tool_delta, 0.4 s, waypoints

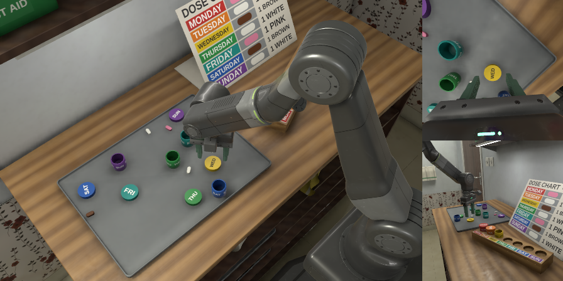R -11 959 640, 0 100 0, 99 0 -14, 60. Base. Camera 1856, -1 81 58, 100 2 0

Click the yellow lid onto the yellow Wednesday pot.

R500500538 B500500500
